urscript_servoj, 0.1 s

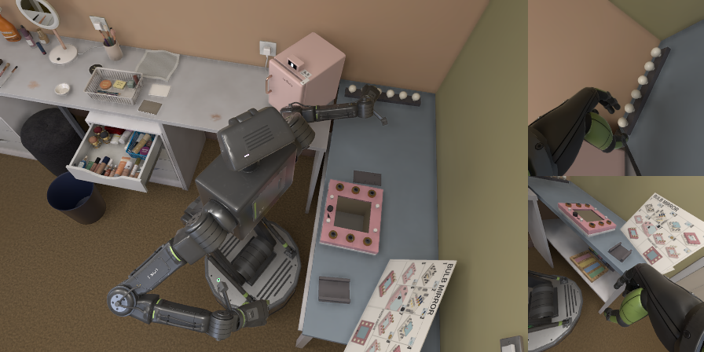R joints -40 56 21 135 86 -62 -25, 236 -243 120, -18 20 -96, 65 76 3, 26, tips 15 18 124, 15 75 126, 6 43 74, -10 40 66, -21 39 59. L joints -36 33 58 101 -9 -80 46, 64 760 137, -38 34 -86, -4 -94 -35, 48, tips 15 -15 124, 24 -79 125, 6 -79 125, -10 -40 66, -22 -39 60. Torso joints 443. Base. Camera 406 -414 1441, -31 38 -87, 78 62 0
servoj([-0.7000, 0.9847, 0.3727, 2.3577, 1.4958, -1.0840, -0.4287]) # right
rq_move(185) # right
set_thumb([0.015, 0.018, 0.124]) # right
set_index([0.015, 0.075, 0.126]) # right
set_middle([0.006, 0.043, 0.074]) # right
set_ring([-0.010, 0.040, 0.066]) # right
set_little([-0.021, 0.039, 0.059]) # right
servoj([-0.6312, 0.5843, 1.0188, 1.7670, -0.1598, -1.3936, 0.8077]) # left
rq_move(126) # left
set_thumb([0.015, -0.015, 0.124]) # left
set_index([0.024, -0.079, 0.125]) # left
set_middle([0.006, -0.079, 0.125]) # left
set_ring([-0.010, -0.040, 0.066]) # left
set_little([-0.022, -0.039, 0.060]) # left
set_torso([0.443])
set_base([0.000, 0.000, 0.0000])

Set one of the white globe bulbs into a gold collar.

servoj([-0.7003, 0.9848, 0.3730, 2.3581, 1.4957, -1.0845, -0.4279]) # right
set_little([-0.022, 0.039, 0.059]) # right
servoj([-0.5926, 0.6516, 1.0159, 1.5675, -0.2211, -1.3884, 0.8475]) # left
set_little([-0.021, -0.039, 0.060]) # left
set_base([0.000, 0.000, 0.0001])
